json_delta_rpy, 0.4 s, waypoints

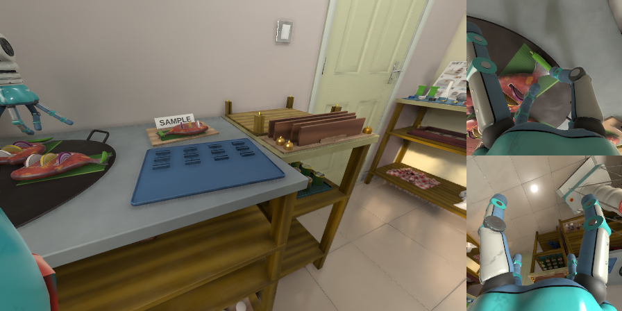R 301 -379 313, 0 0 -100, 0 100 0, 126, tips 0 -73 123, 72 0 123, 0 72 123, -72 0 123. L 141 852 54, 1 1 -100, 47 88 1, 25, tips 0 20 123, 95 0 110, 0 -19 123, -93 0 111. Base. Head 40 27. Camera 147 59 221, 68 57 -45, 64 -77 0

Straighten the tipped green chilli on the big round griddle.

{"right": {"position": {"x": -0.1, "y": -0.3, "z": 0.0}, "index": {"index_x": -0.1, "index_y": 0.0, "index_z": 0.0}}, "left": {"position": {"x": -36.4, "y": -8.9, "z": 45.5}, "rotation": {"roll": -0.3, "pitch": 0.4, "yaw": 5.3}, "grip": 0.55, "thumb": {"thumb_x": 0.0, "thumb_y": 22.0, "thumb_z": 0.0}, "index": {"index_x": 1.0, "index_y": 0.0, "index_z": -1.0}, "middle": {"middle_x": 0.0, "middle_y": -23.0, "middle_z": 0.0}, "ring": {"ring_x": -3.0, "ring_y": 0.0, "ring_z": -3.0}}, "base": {"forward": 0.0, "left": 0.1, "turn_left": 0.0}}
